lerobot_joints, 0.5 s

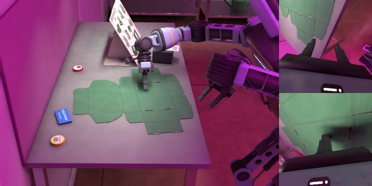R joints 100 48 -78 73 109 -77 16, 585 -281 17, -2 50 -86, 4 -86 -50, 0. L joints 130 -12 -106 121 66 -94 49, 339 -73 64, 60 4 -80, -80 -6 -60, 60. Torso joints 403. Base. Camera 742 1122 888, -8 -84 -54, -100 8 2
{"right_j1.pos": 100.2, "right_j2.pos": 48.4, "right_j3.pos": -77.5, "right_j4.pos": 72.8, "right_j5.pos": 108.5, "right_j6.pos": -76.6, "right_j7.pos": 16.4, "right_grip.pos": 0, "left_j1.pos": 130.4, "left_j2.pos": -12.2, "left_j3.pos": -106.3, "left_j4.pos": 120.6, "left_j5.pos": 66.5, "left_j6.pos": -94.0, "left_j7.pos": 49.3, "left_grip.pos": 54, "t1.pos": 402.6, "forward.pos": 0.0, "left.pos": 0.0, "turn_left.pos": 0.0}

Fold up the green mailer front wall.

{"right_j1.pos": 98.7, "right_j2.pos": 46.8, "right_j3.pos": -78.0, "right_j4.pos": 81.0, "right_j5.pos": 104.9, "right_j6.pos": -72.4, "right_j7.pos": 25.5, "right_grip.pos": 0, "left_j1.pos": 130.4, "left_j2.pos": -12.0, "left_j3.pos": -106.4, "left_j4.pos": 120.6, "left_j5.pos": 66.4, "left_j6.pos": -93.9, "left_j7.pos": 49.1, "left_grip.pos": 54, "t1.pos": 402.0, "forward.pos": 0.0, "left.pos": 0.0, "turn_left.pos": 0.0}
